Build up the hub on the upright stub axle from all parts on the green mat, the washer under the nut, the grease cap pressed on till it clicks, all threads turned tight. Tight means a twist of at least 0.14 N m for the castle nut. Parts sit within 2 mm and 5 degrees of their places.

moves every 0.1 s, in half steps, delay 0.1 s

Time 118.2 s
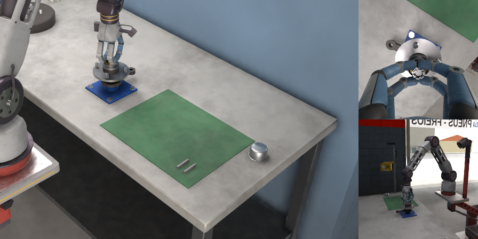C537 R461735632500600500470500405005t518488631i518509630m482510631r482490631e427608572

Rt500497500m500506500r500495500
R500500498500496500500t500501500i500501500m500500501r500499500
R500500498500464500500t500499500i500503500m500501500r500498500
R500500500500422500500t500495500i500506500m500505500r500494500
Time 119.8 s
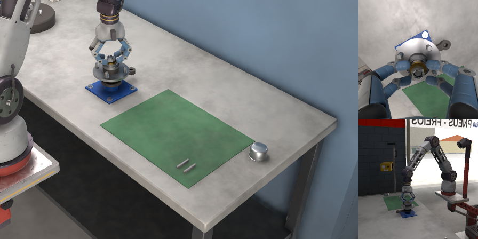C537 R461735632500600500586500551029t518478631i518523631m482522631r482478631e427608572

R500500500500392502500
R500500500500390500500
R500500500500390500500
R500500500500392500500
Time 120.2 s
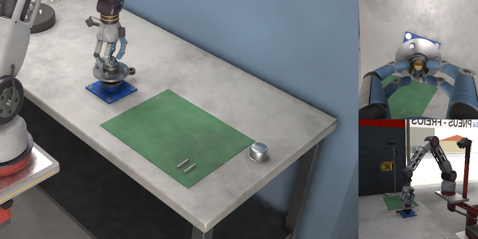C537 R461735632500600500525500597029t518478631i518523631m482522631r482478631e427608572

R500500500500392500500
R500500500500390500500
R500500500500390502500
R500500500500392502500
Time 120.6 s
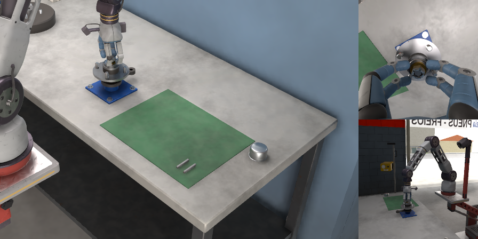C537 R461735632500600500458500591029t518478631i518523631m482522631r482478631e427608572

R500500500500392500500
R500500500500392500500
R500500500500390500500
R500500500500390500500
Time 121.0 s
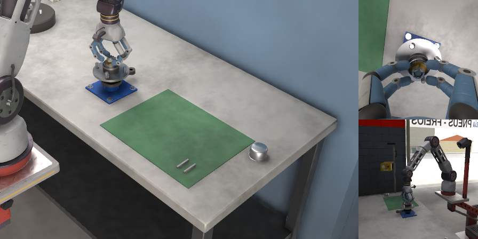C537 R461735632500600500403500525029t518478631i518523631m482522631r482478631e427608572

R500500500500392500500
R500500500500394500500
R496500506500426500500
R492500514500468500500
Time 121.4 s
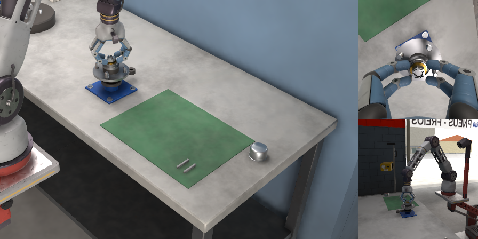C537 R460735632500600500409500458029t518478631i518523631m482522631r482478631e427608572

R490500520
R492500518t500502500i500499500m500499500r500501500
R494500512t500506500i500496500m500495500r500505500
Ri500495500
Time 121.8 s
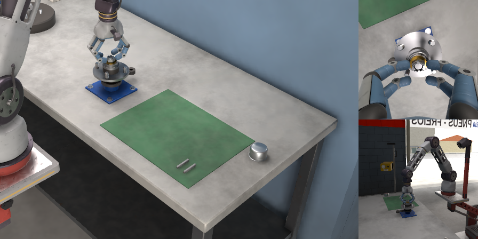C537 R459735636500600500411500455027t518479631i518522630m482522631r482478631e426609574

Ri500495500m500495500r500505500
Rt500497500i500499500m500495500r500505500
Ri500501500m500495500r500505500
Rm500495500r500505500
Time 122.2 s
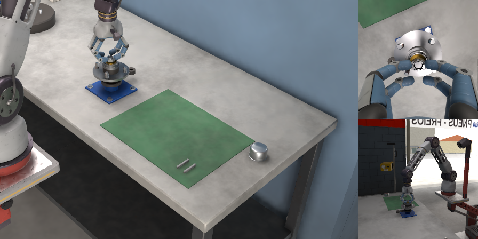C537 R459735636500600500411500455024t518480631i518520631m482515631r482485631e426609574

Rm500495500r500505500
Rm500495500r500505500
Rm500494500r500505500
Ri500499500m500494500r500505500
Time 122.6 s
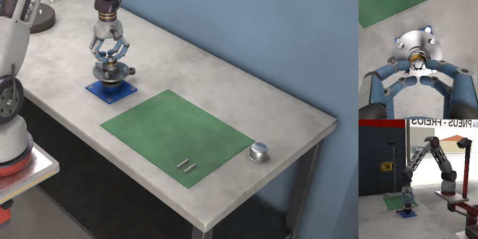C537 R459735636500600500411500455025t518479631i518520631m482508631r482491631e426609574

Rt500504500i500497499m500498499r500502499
Rt500510496i500488494m500491493r500510493
Rt500515493i500481490m500484488r500517488
R500500502500502500500t500515491i500478487m500481485r500519486
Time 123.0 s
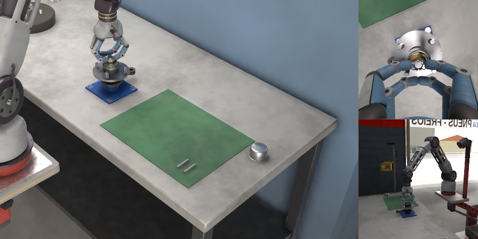C537 R459735636500600500411500455019t518483630i518518630m482505629r482495629e426609574

R504498502500528500500t500514492i500479488m500482487
R510498504500564500500t500515492i500478488m500481487r500519488
R512500504500586500500
R514500502500590500500i500477487r500519487
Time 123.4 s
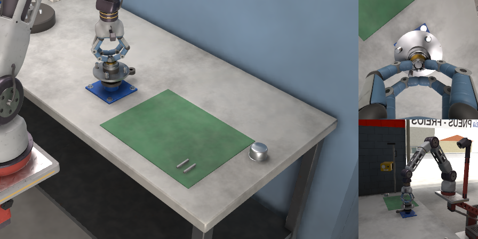C537 R460735636500600500400500491018t518484631i518518630m482505630r482495629e427610575

R514500500500590500500
R514500498500590500500
R512500496500592498500
R512500494500592498500
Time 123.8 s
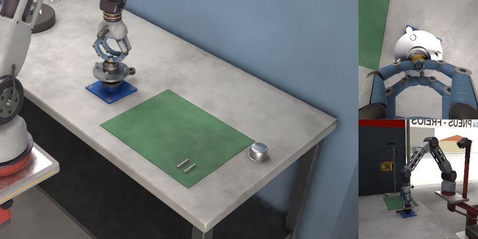C537 R463735636500600500415500553018t518484631i518518631m482505630r482495629e429610574

R510500492500590500500
R508500490500590500500
R506500490500590500500
R506500488500592500500
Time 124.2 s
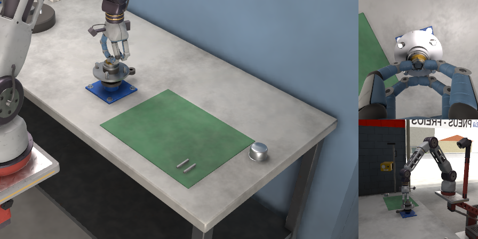C537 R465735634500600500458500591018t518484631i518518631m482505630r482495629e429610573

R504500488498592500500
R500500488498590500500
R498500488500590498500
R496500488500592498500
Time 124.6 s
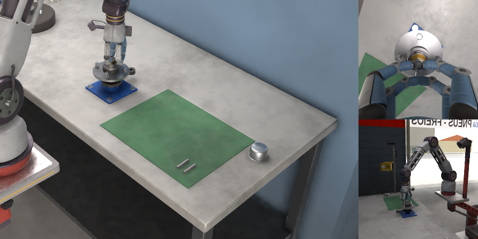C537 R465735631500600500529500596018t518484631i518518631m482505630r482495629e429608572

R494500490500592500500
R492500490500590500500
R492500492500590500500
R490500494500592500500
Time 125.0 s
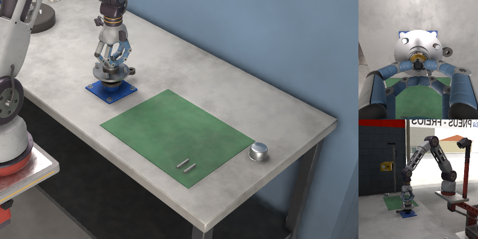C537 R463735628500600500581500559018t518483631i518517631m482505630r482495629e428607570

R488500496500592500500
R488500498500590500500
R488500500500590500500
R488500502500592500500
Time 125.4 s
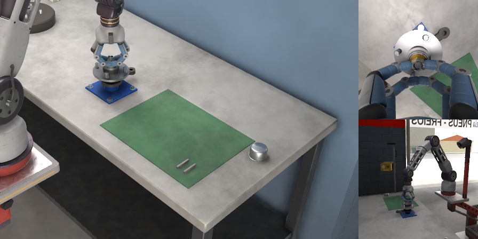C537 R460735628500600501600500497018t518483631i518517631m482505630r482495629e427606570

R488500504498592500500
R488500506500590500500
R490500506500584500500
R492500508500576500500
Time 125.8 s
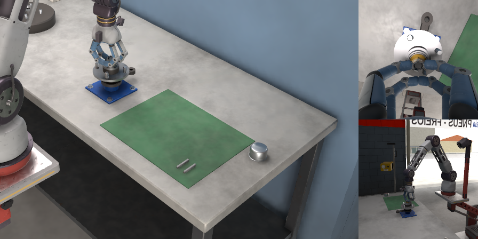C537 R458735629500600500579500438018t518484631i518518631m482505630r482495629e426606570

R494500508500564500500
R496500506500556500500
R496500506500546500500
R498500506500540500500
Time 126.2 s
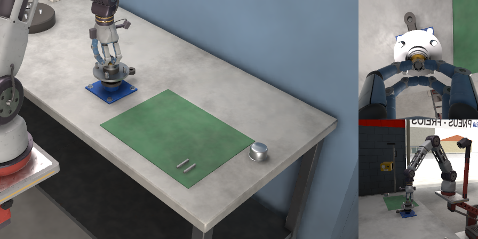C537 R457735630500600500547500412018t518484631i518518631m482505630r482495629e425607571

R498500504500534500500
R498500504500528500500
R498500504500524500500
R500500502500520500500
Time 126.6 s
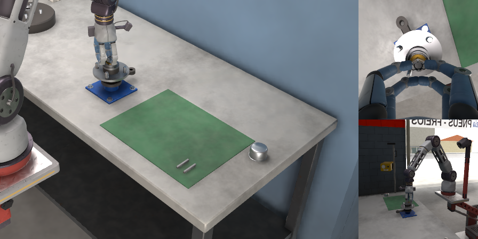C537 R456735631500600500528500404018t518484631i518518631m482505630r482495629e425607571

R500500502500514500500
Rt501515490i499478486
Ri499478486
Ri499477486
Rt500513492i499480488m500483488r500516489
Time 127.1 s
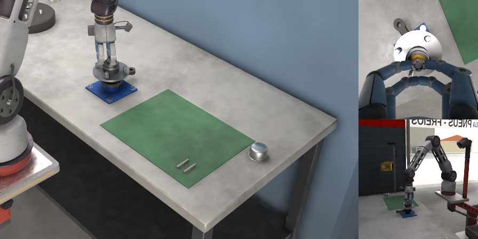C537 R456735631500600500523500403019t519483631i518518631m482506630r482495630e425607572

Rt500506497i499491496m500492496r500507496
Rt499500500i500499500m500499500r500501500
Rt500499500i500501500m500501500r500499500
Rt500499500
Rt500499500i500501500m500500499r500500499
Rt500498499i500502499m500502499r500499499
Rt500494500i500506500m500507500r500493500
Rt500492500i500508499m500513500r500486500
Rm500514501r500485501
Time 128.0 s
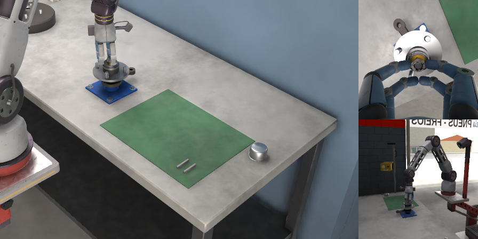C537 R456735631500600500522500402030t518477631i518523631m482511630r482490630e425607572

Rt500499500i500503500
Rt500502499i500499500
hold
Ri500497500r500499500
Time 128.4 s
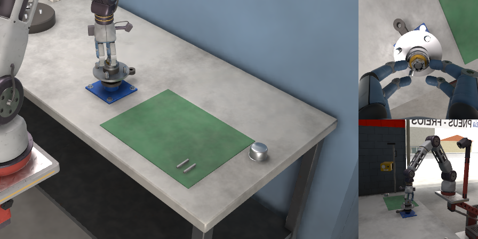C537 R456735631500600500522500402035t518475631i518527631m482523631r482477631e425607572

Rm500501500r500499500
R500480498502500498500t500497500i500502500m500505500r500495500
R504456496506500498500t500493500i500506500m500508500r500492500
R520446484516500492500t500492501i500508501m500508501r500492501
R540456470526502484500
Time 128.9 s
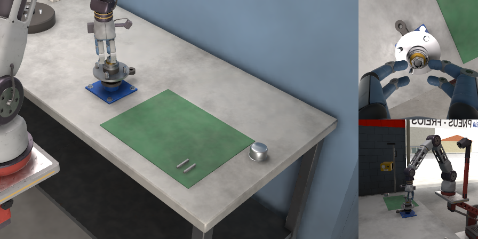C537 R457730631502600503522503402042t518471631i518529631m482529631r482471631e423603566

R548472461532504480500t500498501i500503501
R548488463534504478500
R544500465532504476500
R542500466532504474500
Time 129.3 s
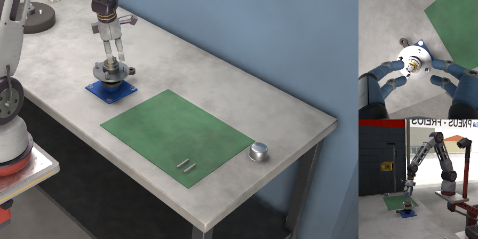C537 R467725624517595525521522405050t518467632i518533632m482532632r482468632e421596553

R540502470532502474500
R540502470530502474500
R542504468528504472500
R546502465528506470500
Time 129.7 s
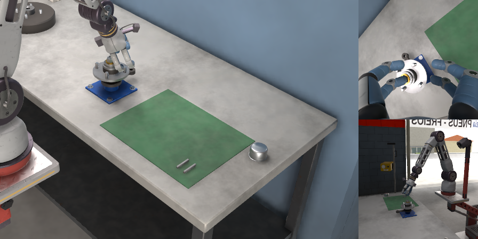C537 R476725618534583544525537411050t518467632i518533632m482533632r482467632e422595549

R552502461526506468500
R560502457524508468500
R571502449514510472500
R585502441502512476500
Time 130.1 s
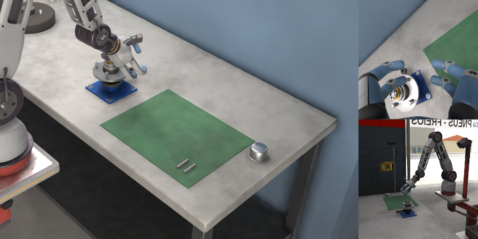C537 R488725610553565555530546417050t518467632i518533632m482533632r482467632e430598549

R595500437494512482500
R597502437490512486500
R595500437488512490500
R595500437488512490500
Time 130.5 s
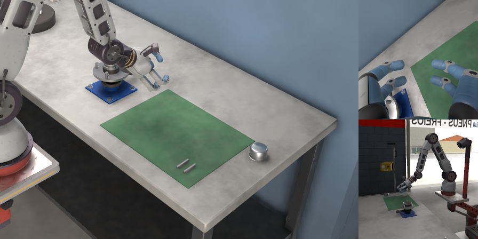C537 R507725596564560547528539412050t518467632i518533632m482533632r482467632e439600546

R595500437486510490500
R597502437486510492500
R597500437486510492500
R595500435486510492500
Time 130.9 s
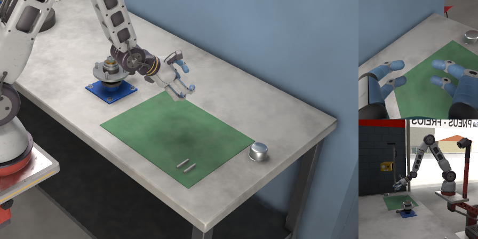C537 R528725583571560537524529407050t518467632i518533632m482533632r482467632e447603541

R595502435484508496500
R595502437484506498500
R589506443482504510500
R577506449478504522500
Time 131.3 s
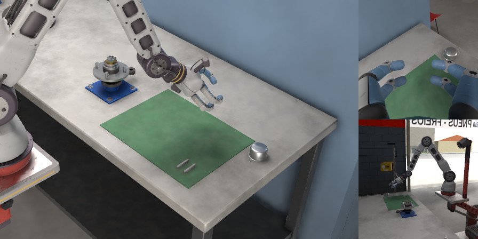C537 R548725569574562527520518404050t518467632i518533632m482533632r482467632e455607536

R566506459478502532500
R556508467480502534500
R550510469484500536500
R546510471484500538500
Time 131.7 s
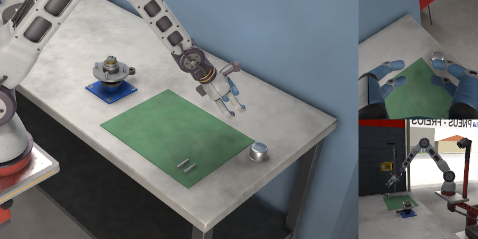C537 R561727561558580516516508402050t518467632i518533632m482533632r482467632e462611534

R544512471486500538500
R544516471486500538500
R544522473488498540500
R544528475488498540500
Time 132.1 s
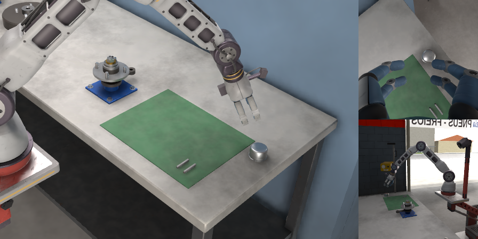C537 R568730555537593509515503401050t518467632i518533632m482533632r482467632e470618533

R542538476490498538500
R540550476490498538500
R532560480492498530500
R522560486496498518500
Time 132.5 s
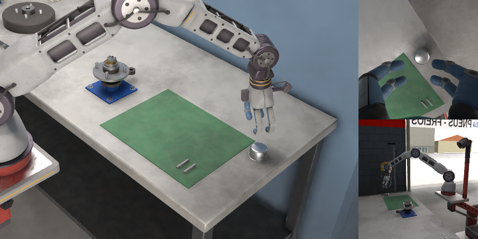C537 R577740549506600501517500401050t518467632i518533632m482533632r482467632e489644533

R510546494498498508500
R504530498
R500514502500500500500
hold
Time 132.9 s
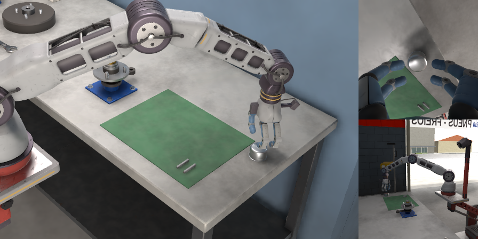C537 R579748548500600500518500402050t518467632i518533632m482533632r482467632e492651533

hold
hold
hold
R500522502
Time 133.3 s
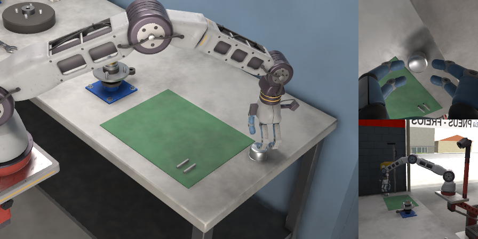C537 R579748548500600500517500402050t518467632i518533632m482533632r482467632e492651533

R498544504
R496558504
R498552500t500502499i500498499m500499499r500502499
R500540500t500505499i500495499m500495499r500505499
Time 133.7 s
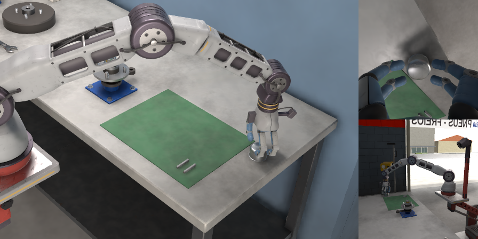C537 R578758549500600500517500402049t518468632i518533632m482532632r482468631e494656534

R500526500i500495499
R500512500r500505499
Rt500504500i500495500m500495500r500505500
Rt500506500i500494500m500500499r500500501
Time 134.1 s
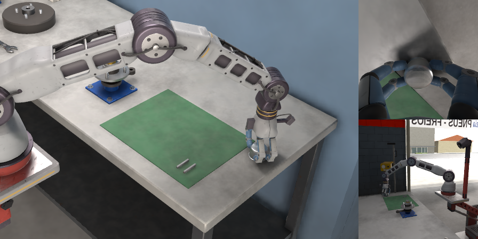C537 R579762549500600500517500402038t518473631i518527632m482528631r482472631e495658534

Rt500500499i500499499m500499499r500501500
Rt500504497i500491496m500490496r500509496
Rt500509495i500483492m500482493r500517492
Rt500510496i500484493
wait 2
R500488500
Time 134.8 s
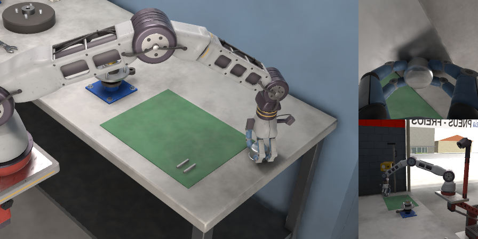C537 R579762549500600500517500402037t518473631i518526631m482527630r482473630e495658534

R500476500
R498458502
R496444504
R484424512500498500500
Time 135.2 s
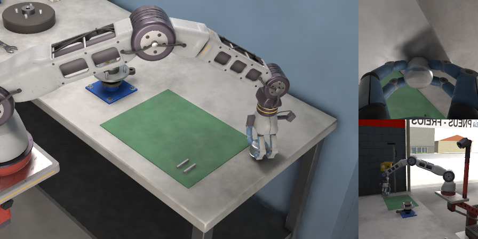C537 R578756549500600500517500402037t518473631i518526631m482527630r482473630e493653534

R470410520500494500500
R452410535500492500500
R439422545500492502500
R425438553500490502500t500511495i500483492m500483493r500518492
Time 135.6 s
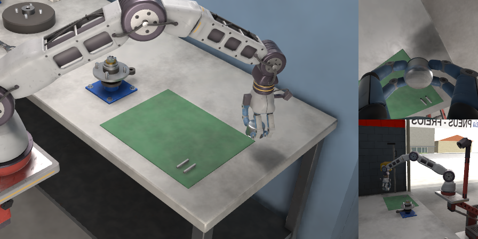C537 R571739554501600500521500402037t518473631i518526631m482527630r482473630e484637537

R419448557500488502500t500512494i500481491m500481492r500520491
R415458561500486500500t500513494i500480490m500480491r500521490
R413466563500484500500t500514493i500478489m500478490r500523488
R409474563500484502500
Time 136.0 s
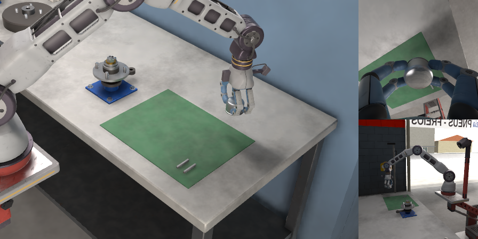C537 R554728566501600500530500405037t518473631i518526631m482527630r482473630e471622542

R409480563500484502500
R409484563500482502500
R409488565500482500500
R409492565500480502500
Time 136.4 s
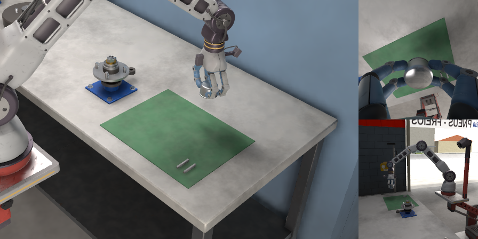C537 R534724580500600500542500409037t518473630i518526631m482527630r482473630e459613547

R409492565500480502500
R409496565500480502500
R407498565500480500500
R407500565500478500500
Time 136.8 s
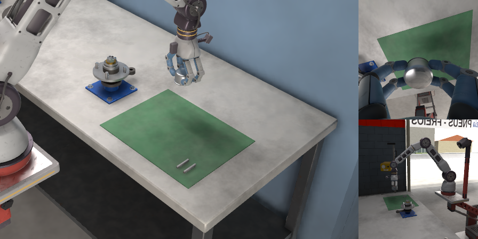C537 R515723594500600500555500416037t518473630i518526631m482527630r482473630e448608552

R407498565502478500500
R409498565502478502500
R409500563500476502500
R409500565500476502500
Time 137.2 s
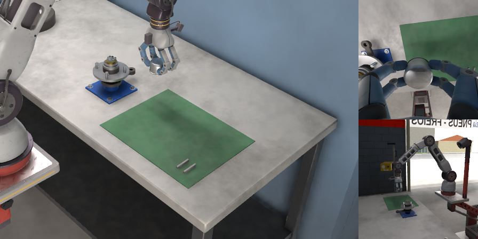C537 R496723607500600500567500426037t518473630i518526631m482527630r482473630e439604557

R407500565500476500500
R407500565500476500500
R407500565500476502500
R413502561500476502500
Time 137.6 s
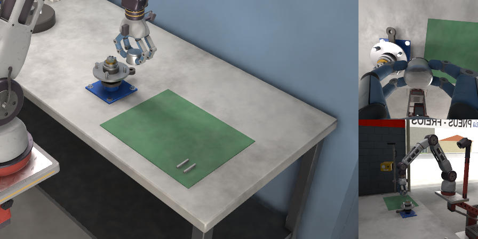C537 R476723621501600500579499439037t518473630i518526631m482527630r482473630e430603563

R421508557502478502500
R440516541502484500500
R462524526500490500500
R484518512
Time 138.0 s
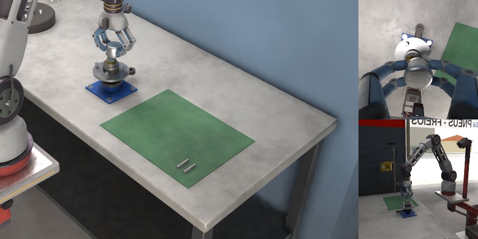C537 R462726631501600500587499451037t518473630i518526631m482527630r482473630e425605568

hold
hold
R500500500
hold
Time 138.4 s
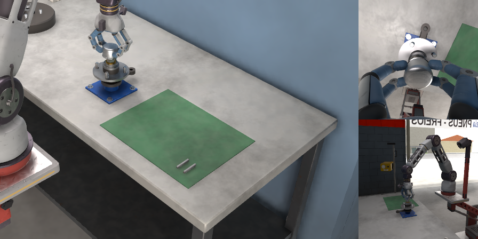C537 R461727632500600500587500452037t518473630i518526631m482527630r482473630e425605569

R500510500
R500518500
R500520500
R500516500
R500516500
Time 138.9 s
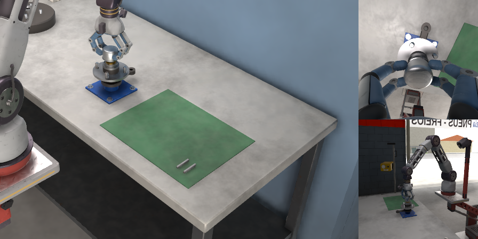C537 R460731632500600500587500451037t518473630i518526631m482527630r482473630e426607571

R500516500
R500516500
R500516500
R500516500
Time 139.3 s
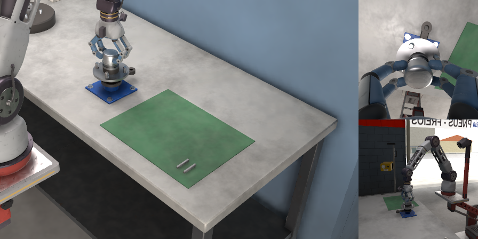C537 R461734632500600500587500451037t518473630i518526631m482527630r482473630e427608572

R500516500
R500516500
R500516498
hold
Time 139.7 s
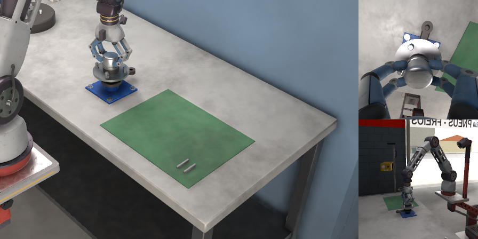C537 R461736632500600500587500451037t518473630i518526630m482528630r482473630e427609573

R500514498t500514494m500477489r500522490
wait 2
R500504498
R500496498
R500494498
